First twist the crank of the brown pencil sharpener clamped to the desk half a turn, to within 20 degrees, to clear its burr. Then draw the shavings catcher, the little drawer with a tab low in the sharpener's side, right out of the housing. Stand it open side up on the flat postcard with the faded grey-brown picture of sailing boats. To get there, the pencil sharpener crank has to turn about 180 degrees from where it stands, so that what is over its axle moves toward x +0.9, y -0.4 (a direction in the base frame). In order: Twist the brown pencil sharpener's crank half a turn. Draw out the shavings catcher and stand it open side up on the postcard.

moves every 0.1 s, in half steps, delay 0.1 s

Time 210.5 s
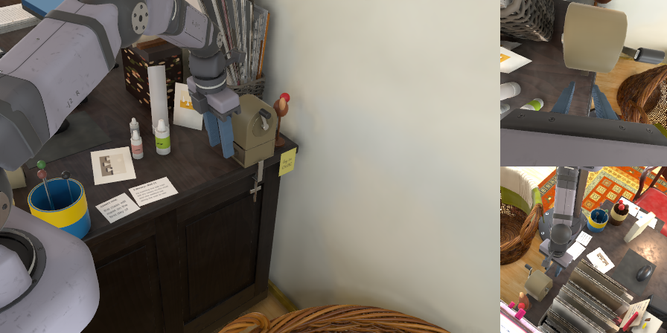C538 R493661469514599510561500421038e459556399

R509514508
R512520510503500499500
R515522514
R515520514
R514518511
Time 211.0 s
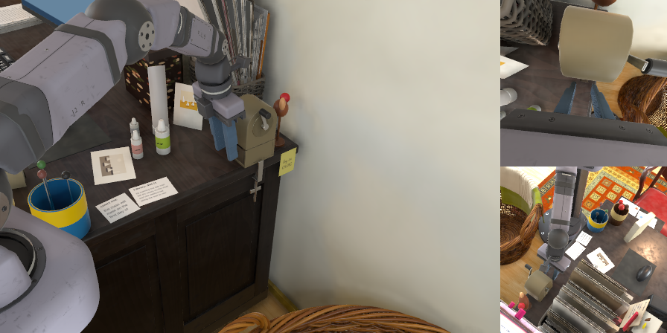C538 R497666472514598511561500421038e460564400

R511514509
R507510507
R503504502
hold
R500500500500500500462
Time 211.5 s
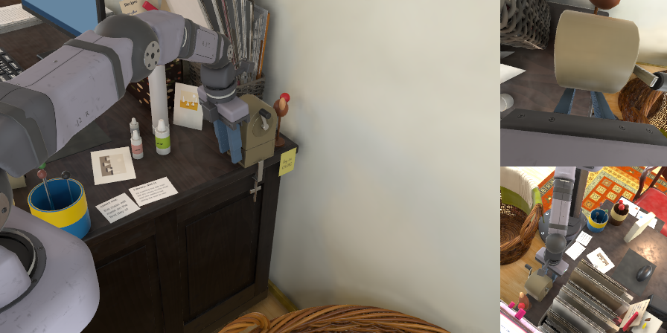C538 R498668474514598511561501421038e461569400

hold
hold
hold
hold
R495500497
R489500491
